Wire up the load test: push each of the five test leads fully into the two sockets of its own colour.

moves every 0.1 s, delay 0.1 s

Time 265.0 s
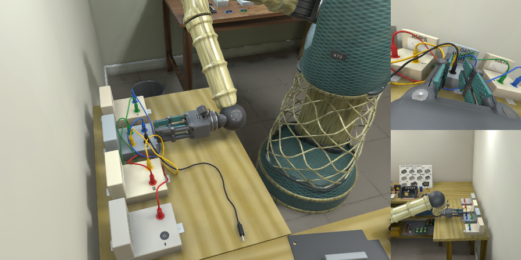C543 R475655416404503474474501596027e496572513

R534482479489504474500
R528490469487506471500
R525494466485508470500
R523495466485510471500
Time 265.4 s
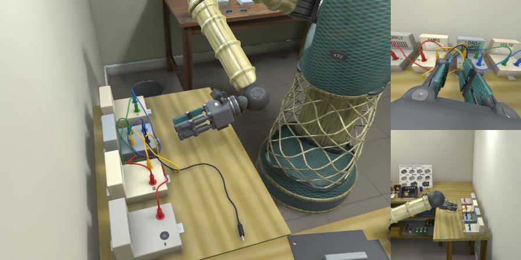C543 R490648408409534476484524596027e495571517

R522497465486512471500
R521498463487514471500
R520499463488515472500
R519499464490517473500
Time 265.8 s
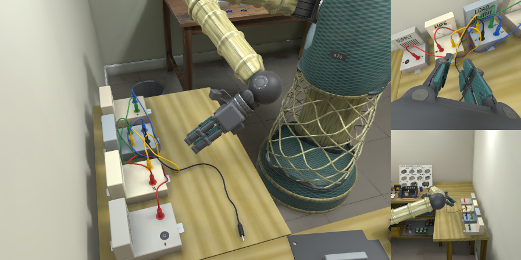C543 R500646393427566481517544588027e496578510

R519500464492519473500
R519500462493520473500
R518501462495521474500
R518501462497522474500
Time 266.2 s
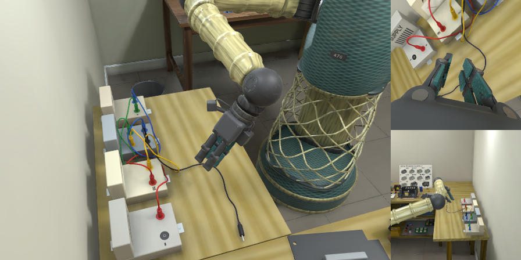C543 R509646377455589489558538572027e500585498

R518503462499522475500
R518507460501521479500
R519512456502519483500
R518517460501513488500
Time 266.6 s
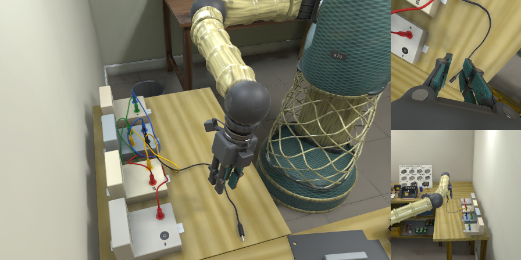C543 R516647360489599498588511545027e511594480

R512519472500506495500
R506517484500502499500
R503512492
R502506497
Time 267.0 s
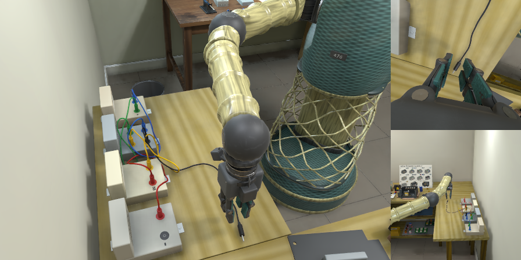C543 R522655346501600501594499533027e524600466

R499501500
hold
hold
hold
